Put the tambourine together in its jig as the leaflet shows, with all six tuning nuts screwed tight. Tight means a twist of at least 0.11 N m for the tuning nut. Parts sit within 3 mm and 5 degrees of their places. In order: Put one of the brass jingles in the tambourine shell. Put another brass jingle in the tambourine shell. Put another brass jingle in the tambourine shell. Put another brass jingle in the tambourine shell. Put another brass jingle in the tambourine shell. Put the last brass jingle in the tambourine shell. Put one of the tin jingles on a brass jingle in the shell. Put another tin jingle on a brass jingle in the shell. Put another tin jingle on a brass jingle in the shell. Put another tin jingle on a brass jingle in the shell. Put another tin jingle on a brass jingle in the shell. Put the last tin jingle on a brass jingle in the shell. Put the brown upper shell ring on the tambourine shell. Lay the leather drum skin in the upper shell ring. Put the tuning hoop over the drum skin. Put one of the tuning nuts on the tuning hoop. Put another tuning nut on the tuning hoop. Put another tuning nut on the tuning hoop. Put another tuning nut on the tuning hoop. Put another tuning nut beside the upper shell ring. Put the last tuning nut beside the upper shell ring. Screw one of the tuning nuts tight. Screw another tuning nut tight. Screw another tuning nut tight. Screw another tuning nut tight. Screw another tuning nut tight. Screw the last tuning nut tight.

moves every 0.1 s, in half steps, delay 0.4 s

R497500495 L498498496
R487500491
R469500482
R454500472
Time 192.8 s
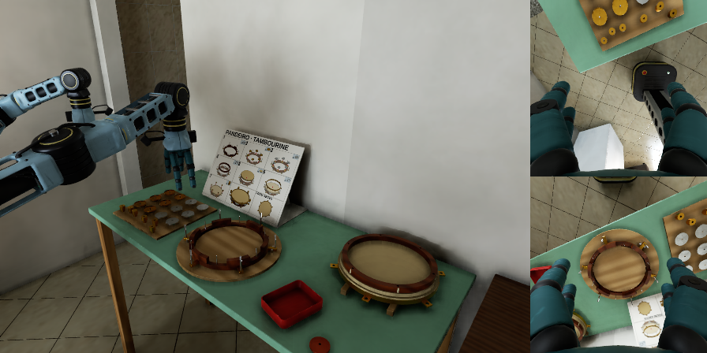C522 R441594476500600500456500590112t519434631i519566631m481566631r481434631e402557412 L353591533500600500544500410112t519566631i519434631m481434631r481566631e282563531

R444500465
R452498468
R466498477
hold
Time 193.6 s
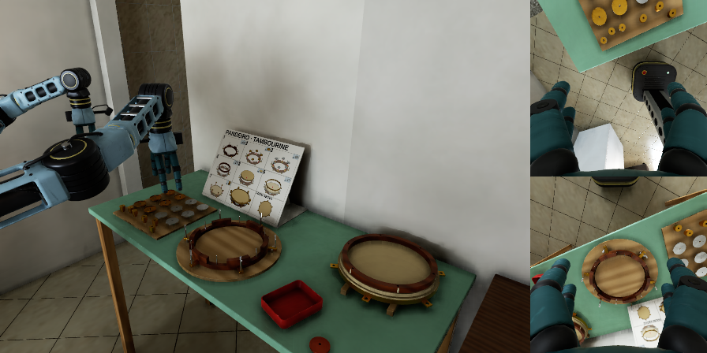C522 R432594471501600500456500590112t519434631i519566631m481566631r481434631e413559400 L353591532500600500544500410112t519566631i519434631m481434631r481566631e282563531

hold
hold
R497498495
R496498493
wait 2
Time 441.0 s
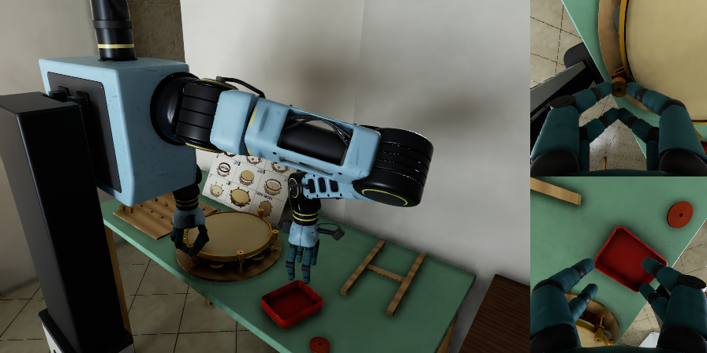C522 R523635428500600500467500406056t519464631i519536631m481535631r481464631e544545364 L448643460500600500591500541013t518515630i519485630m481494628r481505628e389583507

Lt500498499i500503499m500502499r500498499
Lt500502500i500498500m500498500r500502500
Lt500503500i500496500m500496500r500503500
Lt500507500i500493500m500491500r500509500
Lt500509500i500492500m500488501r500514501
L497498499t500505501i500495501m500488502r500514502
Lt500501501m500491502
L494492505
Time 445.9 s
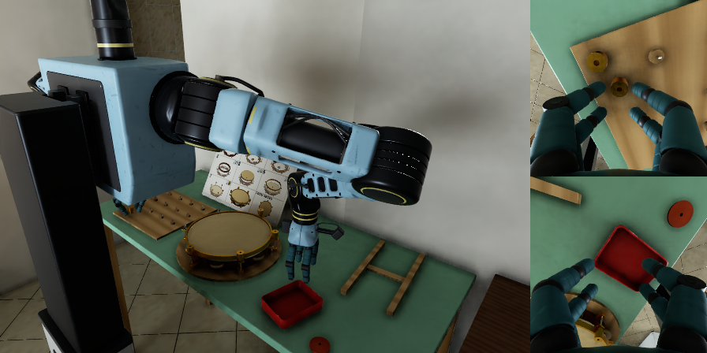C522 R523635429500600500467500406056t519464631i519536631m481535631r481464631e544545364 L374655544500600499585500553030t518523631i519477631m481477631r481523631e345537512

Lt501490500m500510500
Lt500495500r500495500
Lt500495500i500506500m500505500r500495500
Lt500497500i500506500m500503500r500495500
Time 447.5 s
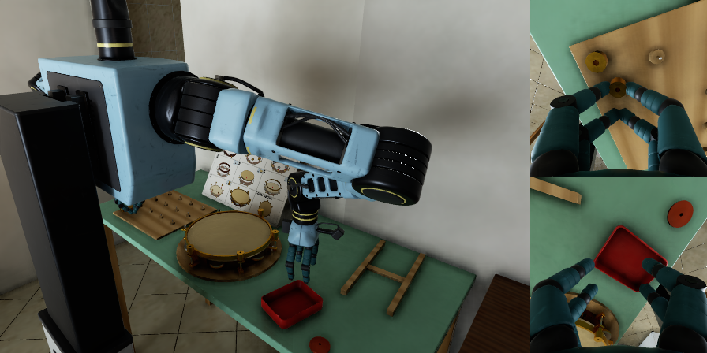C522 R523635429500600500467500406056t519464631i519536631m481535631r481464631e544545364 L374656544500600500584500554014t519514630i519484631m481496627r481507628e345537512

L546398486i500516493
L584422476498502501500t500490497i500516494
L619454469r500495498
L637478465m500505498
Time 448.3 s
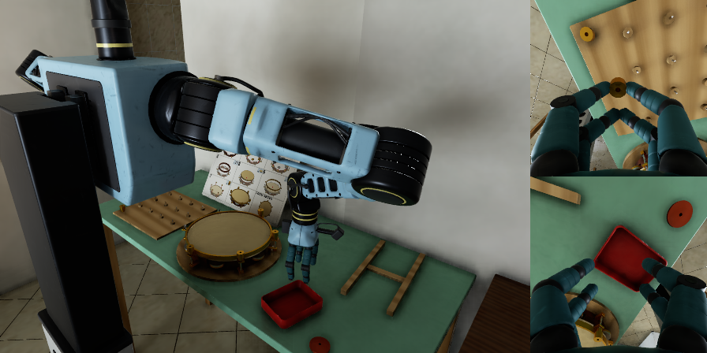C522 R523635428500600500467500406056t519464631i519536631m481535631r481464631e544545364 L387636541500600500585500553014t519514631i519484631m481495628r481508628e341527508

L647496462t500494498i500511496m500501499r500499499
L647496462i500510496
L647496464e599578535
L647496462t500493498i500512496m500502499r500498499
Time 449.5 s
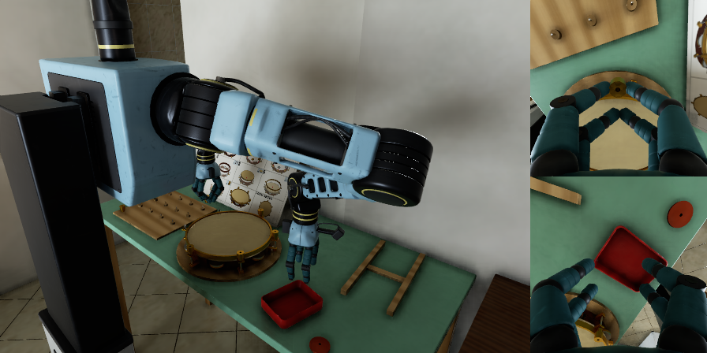C522 R523635429500600500467500406056t519464631i519536631m481535631r481464631e544545364 L454635525500600500585500553014t519514631i519484631m481495628r481508628e377561523

Lt500490497i500515495r500494498
L497500499i500515494
Lt500491497r500495498
L498504501t500492497i500514495m500504498r500496498
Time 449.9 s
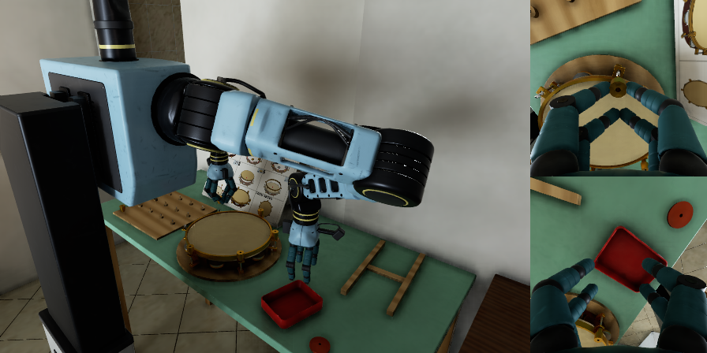C522 R523635428500600500467500406056t519464631i519536631m481535631r481464631e544545364 L463635523500600500585500553014t519515631i519484631m481495628r481508628e387564523

L496508502t500493497i500512495m500502499r500498499
L496512502t500494498i500511496r500499500
L497514499m500501500
L497516499
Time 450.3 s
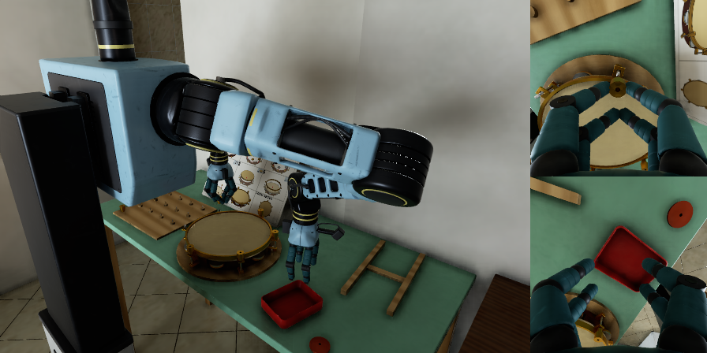C522 R523635429500600500467500406056t519464631i519536631m481535631r481464631e544545364 L463635523500600500585500553014t519514631i519484631m481495628r481508628e387564523

L499516498r500498499
L499516498r500499499
L499514498
L497514499t500494498i501510497m500501500
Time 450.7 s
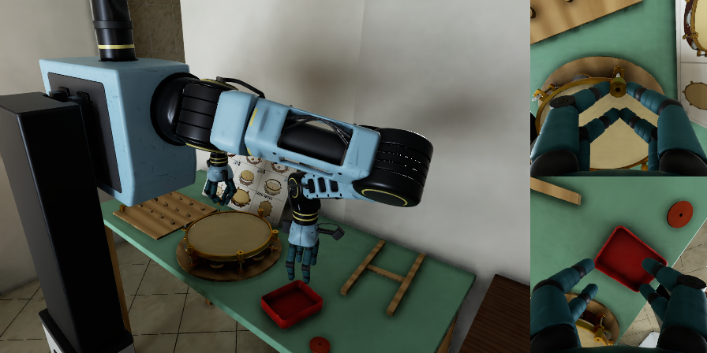C522 R523635429500600500467500406056t519464631i519536631m481535631r481464631e544545364 L462637523500600500585500553014t519514631i519484631m481495628r481509629e387565522

L497514499
L497514499i501510497r500499500
L499514498i501510497
L499516498
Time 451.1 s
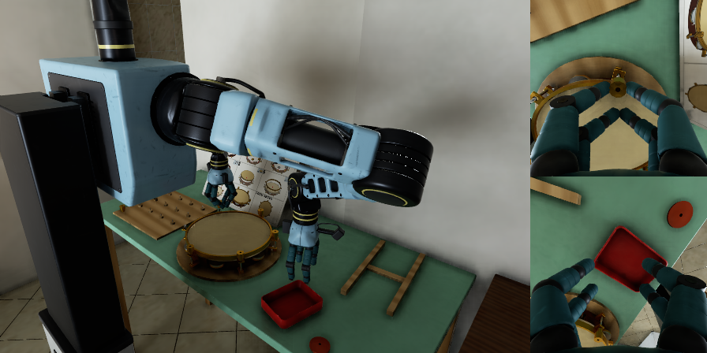C522 R523635429500600500467500406056t519464631i519536631m481535631r481464631e544545364 L462639523500600500585500553015t519514631i519484631m481494629r481509629e388566522

L499516498
L497514499t500495499i501509497m500499500r500501500
Li501508497
Li501508497
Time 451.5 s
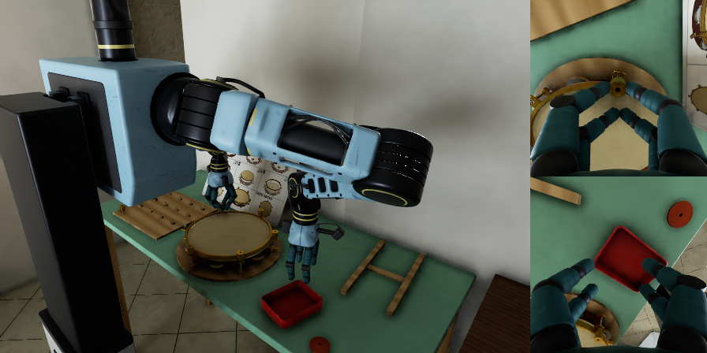C522 R523635429500600500467500406056t519464631i519536631m481535631r481464631e544545364 L462642523500600500585500553015t519514631i519483632m481494629r481509629e388566522

Lt500496498i501507497m500499500r500501500
hold
Li501507498m500499500
Lt500494498i501509497m500502499r500498499
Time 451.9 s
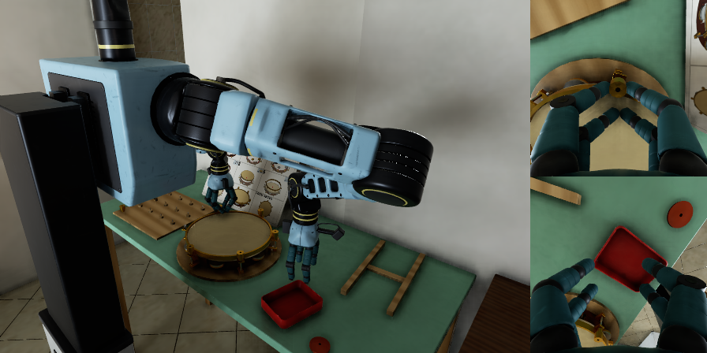C522 R523635428500600500467500406056t519464631i519536631m481535631r481464631e544545364 L462644523500600500585500553015t519515632i519483631m481493629r481510629e389567521

Lt500495499i501507498
Lt500499500i500502500m500501500r500499500
Lt500502500i500498500m500498501r500502501
Lt500504500i500496500m500495501r500505501
Lt500507500i500493500m500489501r500508501
Lt500508500i500492500m500486501r500511501
Lt500505500i500496500m500488501r500509501
Lm500492501r500507501
Lm500495501r500504501
hold
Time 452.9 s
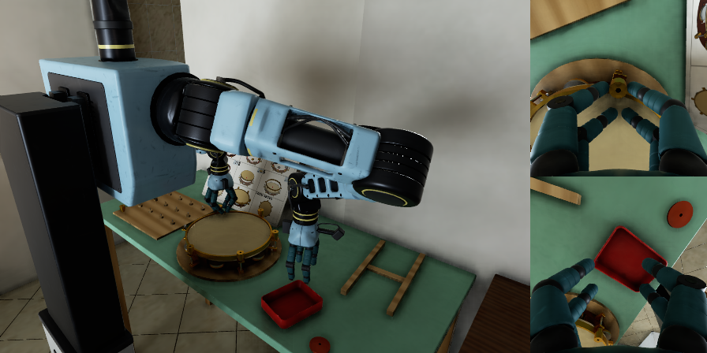C522 R523635429500600500467500406056t519464631i519536631m481535631r481464631e544545364 L462644523500600500585500553022t519519631i519480631m481490630r481513629e389567521

L494492501
L476470505r500501500
L450454512500498500500
L415458523500492500500
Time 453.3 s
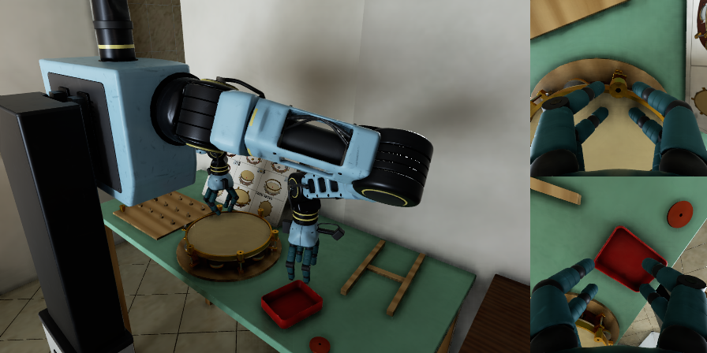C522 R523635429500600500467500406056t519464631i519536631m481535631r481464631e544545364 L462644523500600500585500553032t519524631i519476631m481478631r481522631e389567521

L384474532500484500500
L363488535498476501500
L355496537498472501500
L353498538499470503500
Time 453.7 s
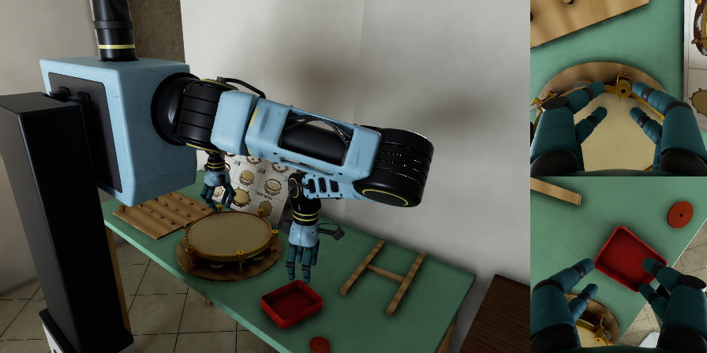C522 R523635429500600500467500406056t519464631i519536631m481535631r481464631e544545364 L459640524501600500585499553032t519524631i519476631m481477631r481523631e385566522

L353500538499470503500
L354498540499470503500
L354498540500468500500
L353498538500468500500
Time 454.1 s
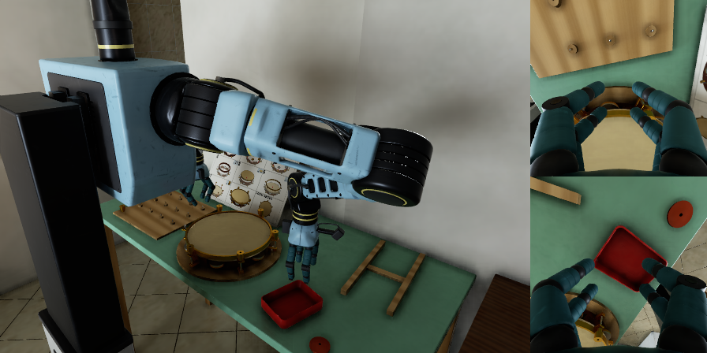C522 R523635429500600500467500406056t519464631i519536631m481535631r481464631e544545364 L439637530501600500578499563032t519524631i519476631m481477631r481523631e369558521

L353498538500468500500
L353498538501470502500
L354498540501470502500
L354498540501468502500
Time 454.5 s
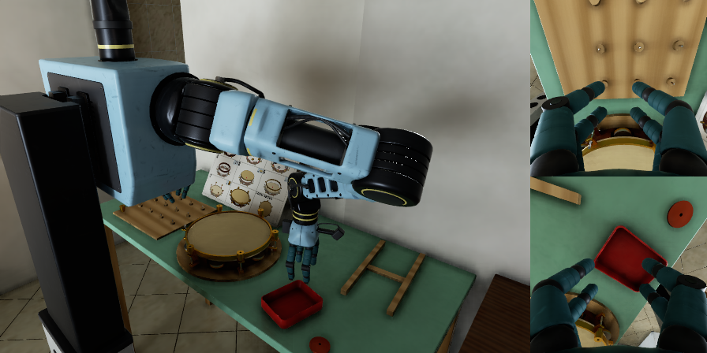C522 R523635429500600500467500406056t519464631i519536631m481535631r481464631e544545364 L416637536500600500566500575032t519524631i519476631m481477631r481523631e354547517

L354500540500468500500
L356508539500468500500
L368522535500470500500
L403554525501474502500
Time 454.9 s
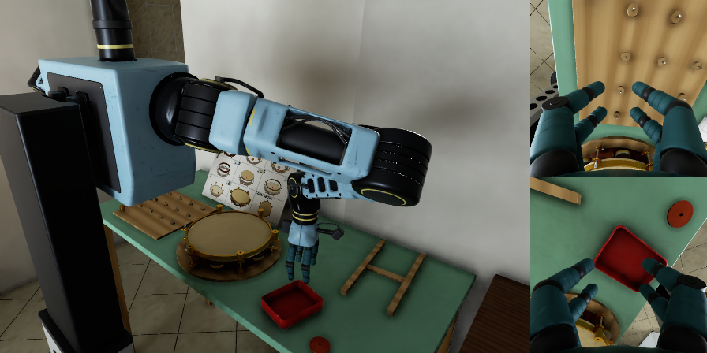C522 R523635429500600500467500406056t519464631i519536631m481535631r481464631e544545364 L394638542500600500553500585032t519524631i519476631m481477631r481523631e345534512

L440572515501480502500
L471562505
L489536501
hold
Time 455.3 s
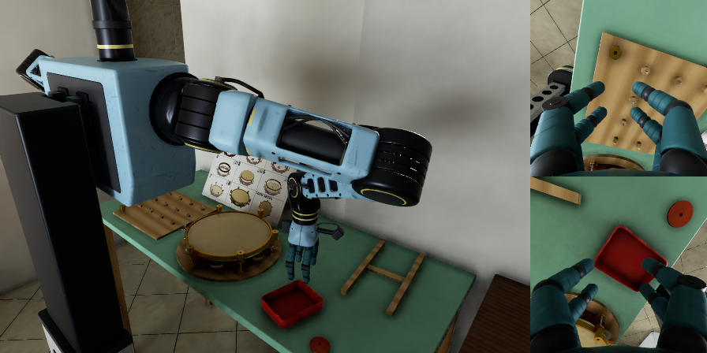C522 R523635429500600500467500406056t519464631i519536631m481535631r481464631e544545364 L373640548501600500538500592032t519524631i519476631m481477631r481523631e341527509

hold
hold
hold
hold
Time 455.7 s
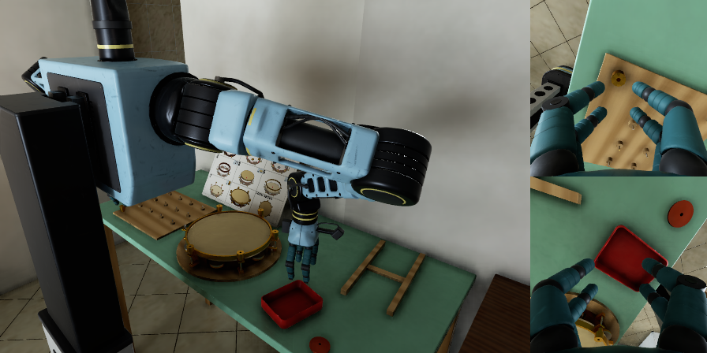C522 R523635429500600500467500406056t519464631i519536631m481535631r481464631e544545364 L368648550500600499532500595032t519524631i519476631m481477631r481523631e343532510

hold
L501498497
L503498496
hold
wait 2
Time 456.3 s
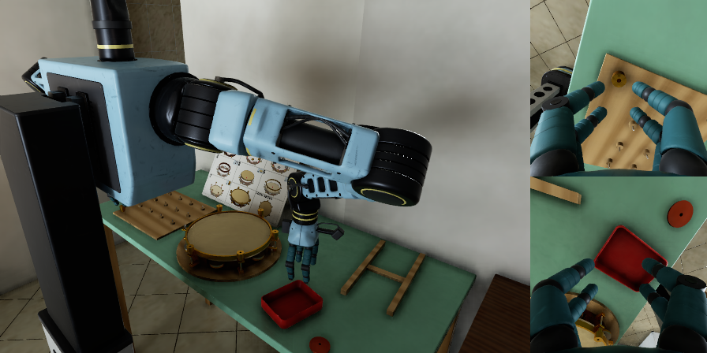C522 R523635429500600500467500406056t519464631i519536631m481535631r481464631e544545364 L368649550500600500532500595032t519524631i519476631m481477631r481523631e343532510

L501512502500484500500
L500526504500472500500
L500538504500468500500
L499538503500476500500
L498528501
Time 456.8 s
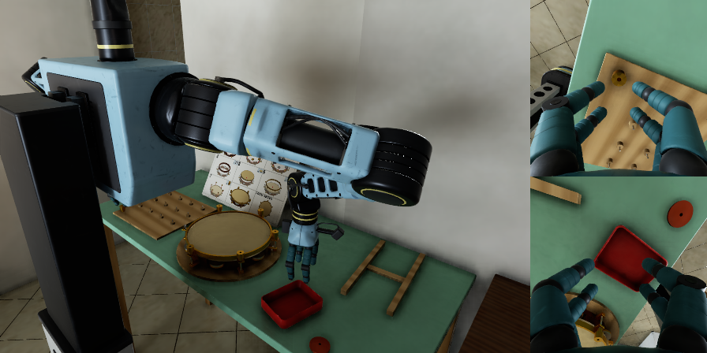C522 R523635429500600500467500406056t519464631i519536631m481535631r481464631e544545364 L368648549500600500532500595032t519524631i519476631m481477631r481523631e343532510

hold
hold
hold
hold
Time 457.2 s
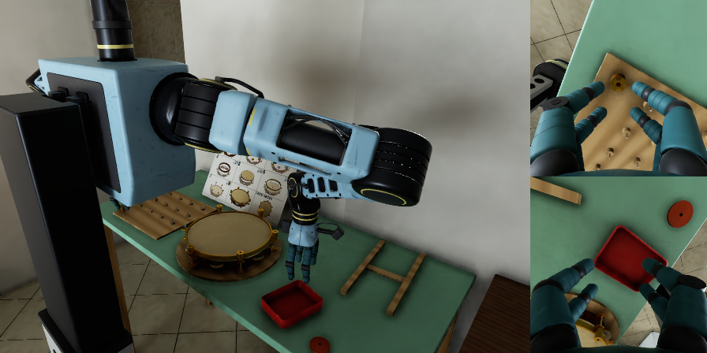C522 R523635429500600500467500406056t519464631i519536631m481535631r481464631e544545364 L368653550500600499519501598032t519524631i519476631m481477631r481523631e344537512

R496500513t500512500i500488500m500488500r500512500 L501500497t500489500i500511500m500505500r500490500
R493500530500494500500
R489500550500464500500t500508500i500492500m500492500r500508500 Lt500494500i500506500m500505500r500495500
R488500564500428500500t500505499i500490498m500490498r500510498 Lt500499500i500502500m500505500r500495500
R485502573500392500500t500502500i500497500m500497500r500503500e512504581 Li500501499m500505500
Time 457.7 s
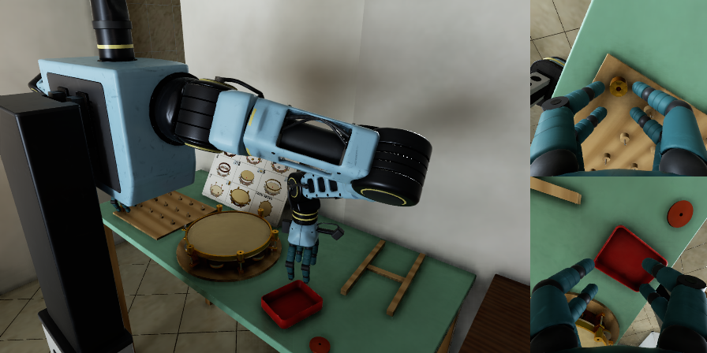C522 R523635429500600500467500406056t519464631i519536631m481535631r481464631e544545364 L368655550500600500517500599032t519524631i519476631m481477631r481523631e345538512

R484502575501370502500t500507498i500489497m500490497r500511497e510496587 L499496498t500498499i500503499m500503500r500499500
R483502578503358501500t500499501i500500501m500501501r500500501 L499478498t500491496i500513495m500509496r500491496
R484500575503352501500t500500501i500502501r500498501 L499452498500498500500t500485494i500522491m500517492r500483492
R482500576502350499500 L501418497502490499500t500484493i500525489m500519490r500480490
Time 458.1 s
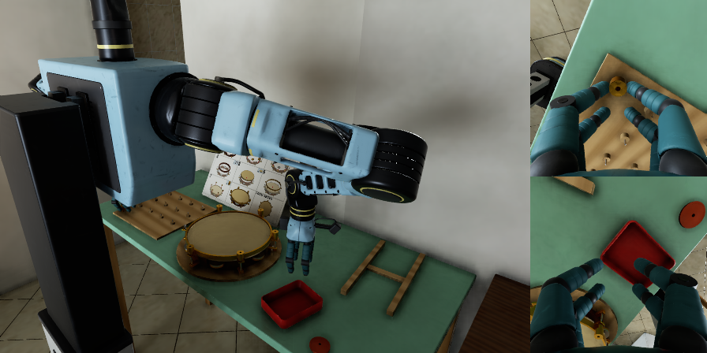C522 R522636436500600499487499401033t519475630i519524631m481524630r481476631e546547374 L368655550500600500517500599017t519516632i519482632m481483631r481515631e345538512

R484500575502348499500 L509394491500478500500t500486494i500524489m500513493r500486493
R485500577503348501500r500499500 L534398474500468500500i500522490m500510496r500490495e473432469
R485500577501348502500 L563418452500462500500t500487495m500508496r500492496
R485500577501348502500 L592448433499460498500i500521491
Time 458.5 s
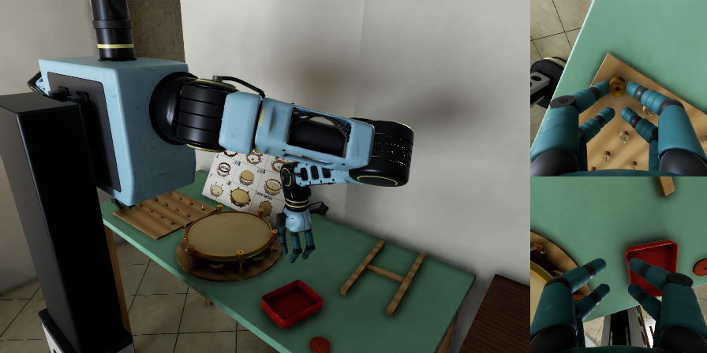C522 R519636447499600499549500413028t519477631i519521631m481521630r481479631e546547384 L368653551500600500516500599014t519514631i519484631m481490629r481508628e344536512

R483500578502348499500 L607472424499458498500t500488495i500520491m500508496
R483502578503348501500e473490581 L616488419497456499500t500488496m500507497r500493497
R482502576503348501500e470492578 L620494417498456501500i500519492
R485500573501348502500 L619496415500456500500t500489496
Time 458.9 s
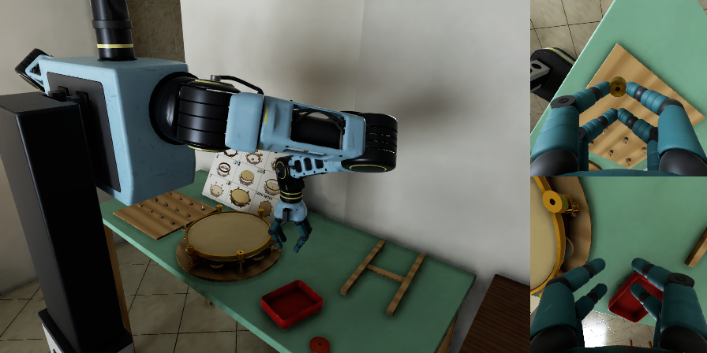C522 R517636459500600499597500475030t519477631i519523631m481523631r481477631e545546397 L371638548500600501503499600013t519514630i519484631m481493627r481505627e341526508

R487502567500352500500 L620496417500456500500
R489502557502370499500 L619496415499456498500t500490496i500517493m500505498r500495498
R490508543503396501500 L620496415499456498500m500504498r500496498
R493518526503432501500 L619496415500456500500t500491497i500516494
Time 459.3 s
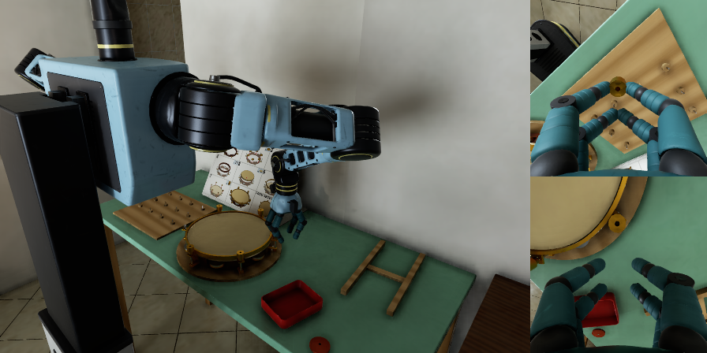C522 R514637471500600499585501552030t519477631i519523631m481523631r481477631e541545410 L388635537500600500480500598014t519514631i519484631m481493627r481505627e341527508

R497528513 L619496415500456500500i500515494m500503499r500497498
R497532504 L619496415499458498500
R500530500 L618496418499458498500r500497499
R499520498 L612496421499464498500t500491497m500503499e587590521
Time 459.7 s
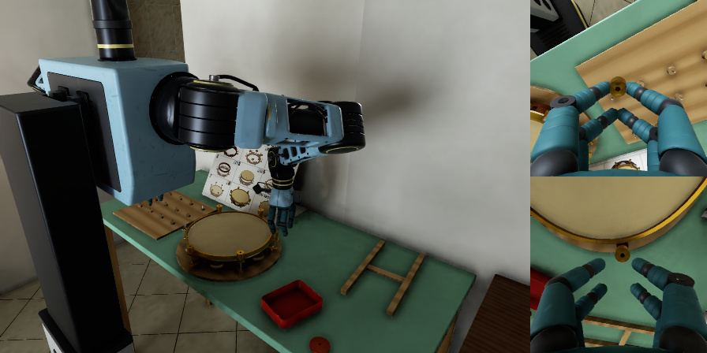C522 R512637481500600499530501595030t519477631i519523631m481523631r481477631e536546418 L406635524499600500458500591014t519514631i519484631m481493628r481505628e345536513

L601496429500470500500r500497499
L570496449i500514495m500502499
L541496470502490499500t500492497r500498499
L515498486
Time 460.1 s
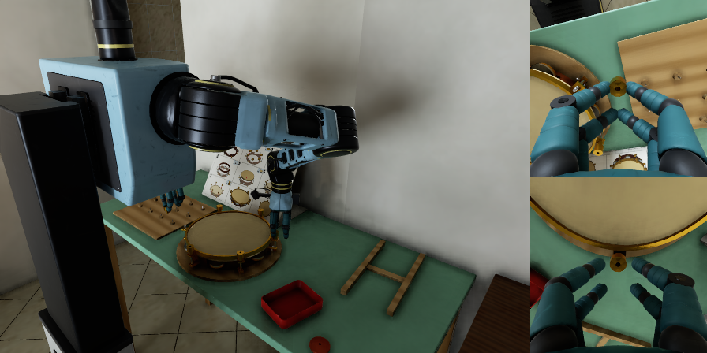C522 R512642483500600500515500599030t519477631i519523631m481523631r481477631e534548420 L425635512500600500439500579014t519514631i519484631m481493628r481506627e355550517

Li500513495m500502499
Lr500499499
Lm500501499
R501500497
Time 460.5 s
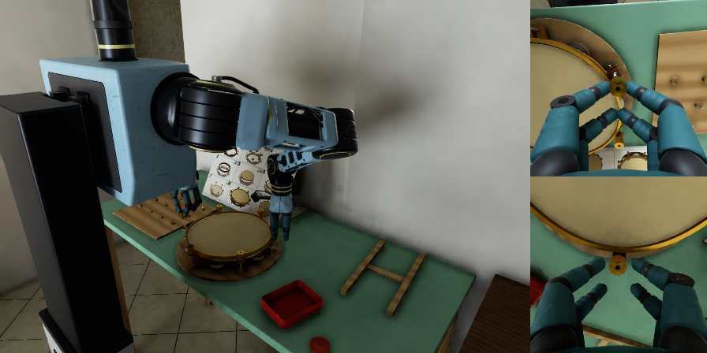C522 R512643483500600500515500599030t519477631i519523631m481523631r481477631e534549421 L438635503499600500429500571014t519514631i519484631m481492628r481506628e365560519

L499504498
L500508500t500491497i500515495m500503499r500497499
L500512500i500516493m500504498r500496498
L499514498t500490496r500495498
L501514497r500496498
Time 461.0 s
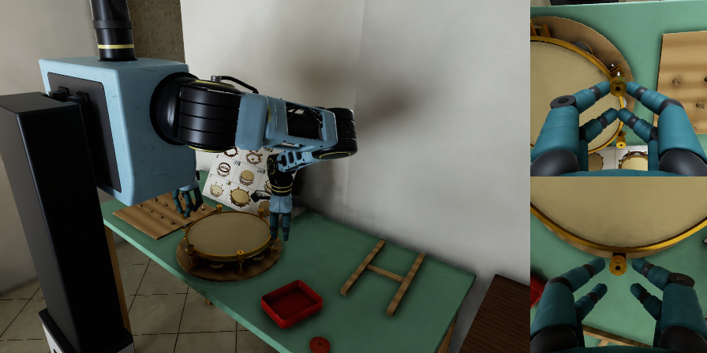C522 R512643483500600500515500599030t519477631i519523631m481523631r481477631e534549421 L438635503500600500429500570014t519514631i519484631m481492628r481506628e366560519

L501514497i500515494
L501514497i500516494
L499514498
L499516498
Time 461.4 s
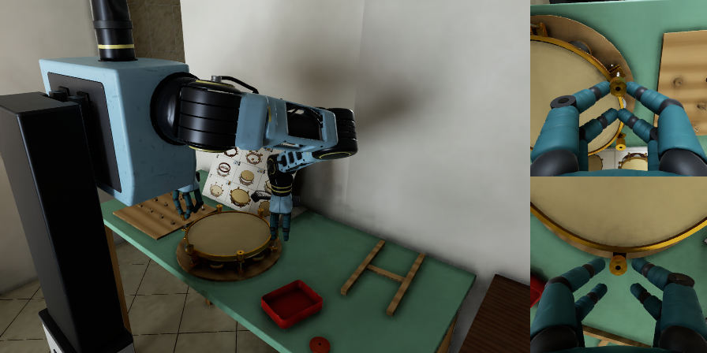C522 R512643483500600500515500599030t519477631i519523631m481523631r481477631e534549421 L438636503500600500429500570014t519515631i519484631m481493627r481506627e366561519

L499516498
L500516496
L500514496
L501514497
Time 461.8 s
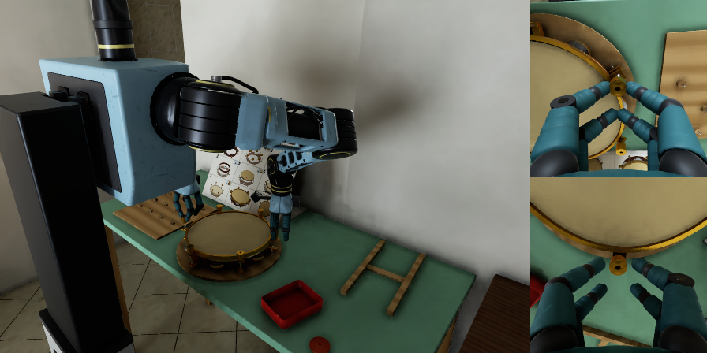C522 R512643483500600500515500599030t519477631i519523631m481523631r481477631e534549421 L438639503500600500429500570014t519514631i519484631m481492627r481505627e367562518

L499514498
L499512498
hold
hold
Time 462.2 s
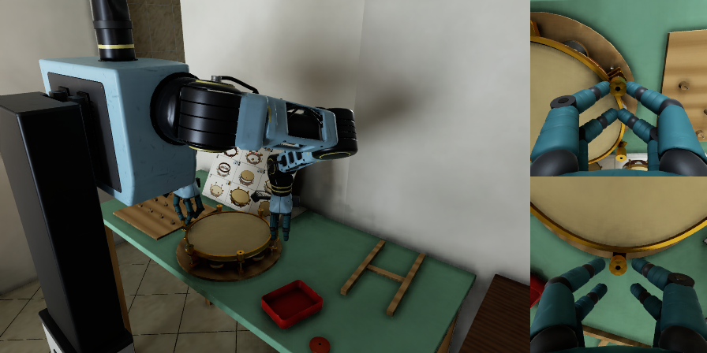C522 R512643483500600500515500599030t519477631i519523631m481523631r481477631e534549421 L438641503500600500429500570014t519514631i519484631m481492627r481505627e367563518

hold
R501498497t500506500i500494500m500495500r500505500 L500498496
R503498496 L500498496500502500500
R503498496500502500500t500506500m500495500r500505500
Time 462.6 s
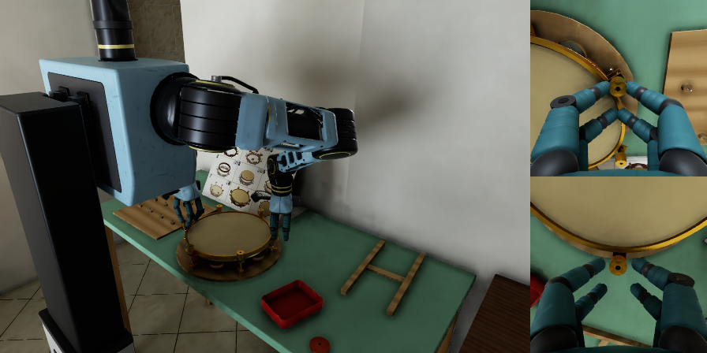C522 R512643483500600500515500599030t519477631i519523631m481523631r481477631e534549421 L438643503500600500429500570014t519514631i519484631m481492627r481505627e367564518

Rt500506500i500494500m500495500r500505500 L502498495500510500500i500517493m500505498r500495498
Rt500501500i500495500m500495500r500505500 L504498489500544500500
R501500497500502500500t500502500i500498500m500497500r500503500 L508498485500584500500
R501500497t500509496i500487495m500489496r500511496 L510498479500616500500
R500500496500510500500t500517493i500477489m500480490r500520490 L508498476502634499500
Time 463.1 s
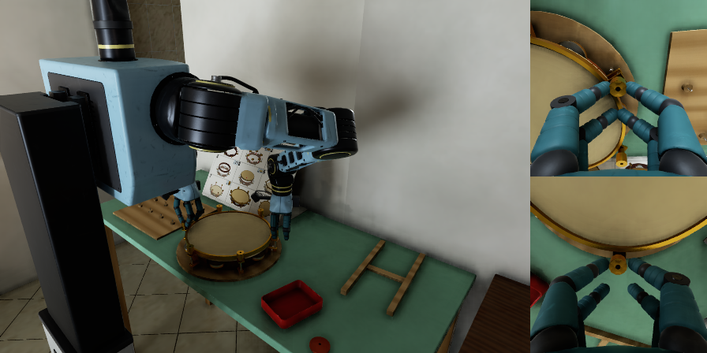C522 R512643483500600500515500599020t519482631i519519631m481519631r481481631e534549420 L438643503500600500429500571014t519514631i519484631m481492627r481505627e367564518

R497498490500550500500t500519491i500474486m500478488r500523488 L503498474502640499500e520490512
R494498483500596500500t500516493i500476488m500486492r500514492 L498498474502642499500e516486514
R489498479500634500500t500517493i500476489m500488494r500512494 L494498474500642500500
R485498479500654500500 L490498476500642500500
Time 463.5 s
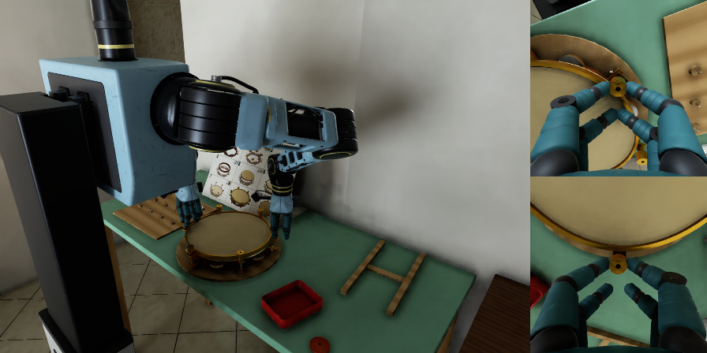C522 R512643483500600500516500599017t519483632i519517632m481514631r481486631e534549420 L439643501500600500456500590014t519514631i519484631m481493627r481505627e369564518

R479498481500662500500i500477489 L486498480500642500500
R477498485500664500500 L482498482500642500500
R475498490500664500500 L479498486500642500500
R474498497500664500500t500515494m500489495r500511495 L477498489502642499500e500476509
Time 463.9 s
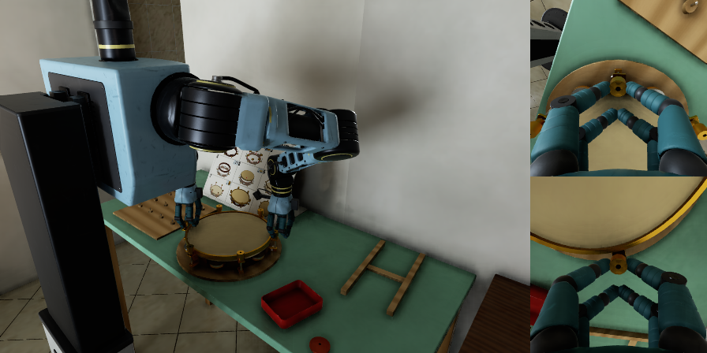C522 R512644481500600500551501586014t519485631i519515631m481505627r481494627e535550419 L439643498500600500529500596014t519515631i519484631m481493627r481505627e371562520

R474498502500664500500m500490495 L477498494502642499500
R477498507500664500500i500478490r500510495 L477498498502642499500
R479498513500664500500 L477498503500642500500
R483498515499664498500t500514494i500479490 L479498506500642500500
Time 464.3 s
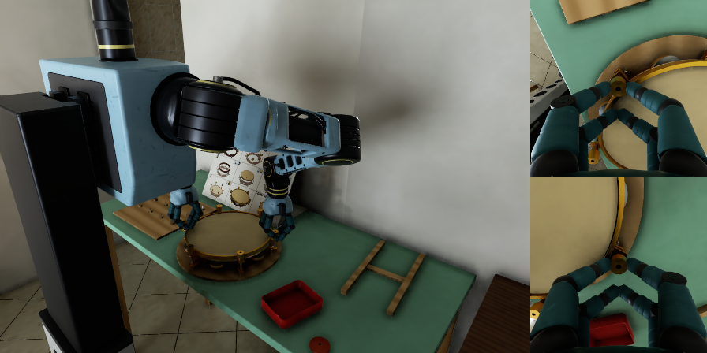C522 R509644479499600500598501518014t519485631i519515631m481506627r481494627e535552417 L437643495500600500586500550014t519515631i519484631m481493627r481505627e371560521

R488498520501664497500 L480498510500642500500
R491498522501664497500t500514495i500479491m500491496r500509496 L482498513502642499500
R498498523502666499500e483518511 L486498516502642499500e498474510
R503498523502666499500 L489498519502642499500
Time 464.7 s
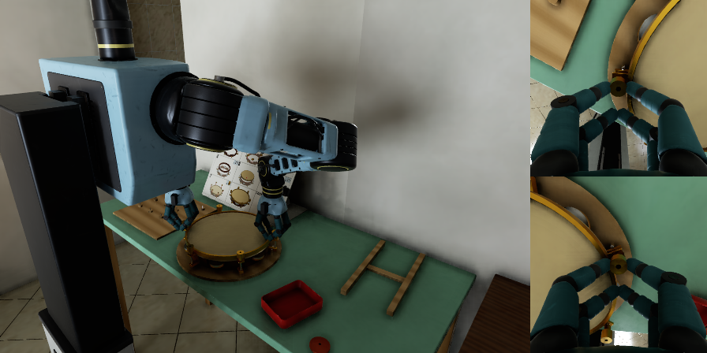C522 R505644480499600500577500437014t518485631i519515631m481506627r481494627e534555417 L434643495501600500597499477014t519515631i519485631m481493627r481505627e370556523

R508498521502664499500t500513495 L494498519500642500500
R513498518500664500500i500480491m500492496r500508496 L497498521500642500500
R519498515500664500500t500511496i500481492m500494497r500506497 L504498521500642500500
R522500512500664500500i500482492 L507498519502642499500
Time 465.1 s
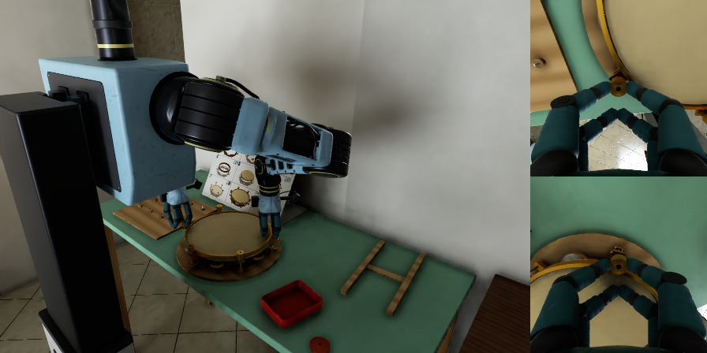C522 R503644484500600500502500400014t518485631i519516631m481506627r481494628e531559419 L431643497500600500556500417014t519515631i519484631m481493627r481505627e369553523

R523498506502664499500m500495497r500505497 L511498517502642499500e524482512
R525500501502664499500i500483493m500495498 L514498515502642499500
R524498495502664499500t501510496r500505498 L517498512500642500500
R524498490500656500500 L520498508500636500500
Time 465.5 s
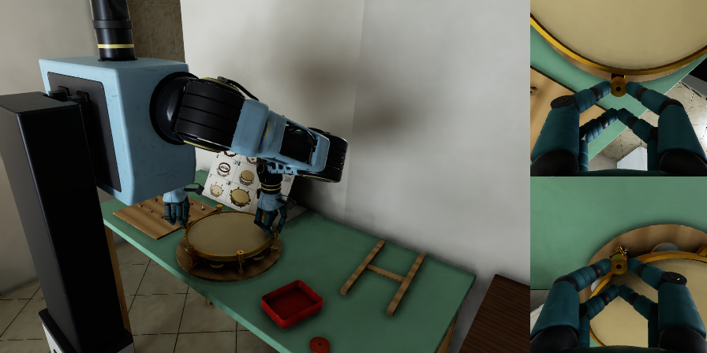C522 R505643487500600500424500434014t518485631i519516631m481506628r481494628e529562419 L430643500500600499484499401014t519515631i519485631m481493627r481505627e369549525

R517498489500616500500r500505498 L515498504500602500500
hold
R504498494500530500500
hold
